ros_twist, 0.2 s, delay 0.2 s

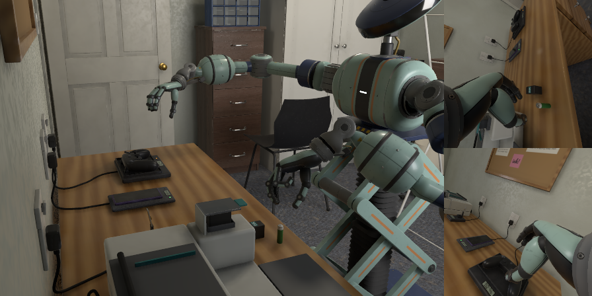R 669 -421 210, 33 38 -87, 81 36 46, 69, tips 15 5 125, 21 89 125, 4 89 125, -12 89 122. L 531 241 116, 41 33 -85, -64 77 -1, 34, tips 15 -22 124, 24 -71 125, 7 -71 125, -10 -40 67. Camera 1017 1032 552, -35 -88 -31, -93 37 0

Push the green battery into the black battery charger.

right_twist: {linear: {x: 0.000, y: 0.000, z: 0.000}, angular: {x: 0.00, y: 0.00, z: 0.00}}
right_gripper: {position: 0.069}
right_thumb: {thumb_x: 0.000, thumb_y: 0.000, thumb_z: 0.000}
right_index: {index_x: 0.000, index_y: 0.000, index_z: 0.000}
right_middle: {middle_x: 0.000, middle_y: 0.000, middle_z: 0.000}
right_ring: {ring_x: 0.000, ring_y: 0.000, ring_z: 0.000}
left_twist: {linear: {x: 0.011, y: -0.010, z: -0.070}, angular: {x: 0.21, y: -0.30, z: -0.24}}
left_gripper: {position: 0.035}
left_thumb: {thumb_x: 0.000, thumb_y: 0.000, thumb_z: 0.000}
left_index: {index_x: 0.000, index_y: 0.000, index_z: 0.000}
left_middle: {middle_x: 0.000, middle_y: 0.000, middle_z: 0.000}
left_ring: {ring_x: 0.000, ring_y: 0.000, ring_z: 0.000}
